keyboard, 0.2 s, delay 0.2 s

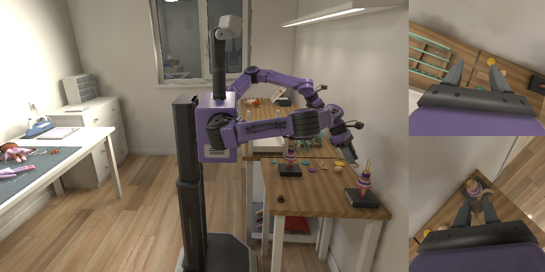R 605 507 932, 37 86 -35, -69 0 -72, 30. L 650 436 1326, 57 82 4, 7 0 -100, 59. Base. Camera 1482, -2 37 93, 100 5 0

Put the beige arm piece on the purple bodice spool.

R> d8 r9 s2 e8 x30
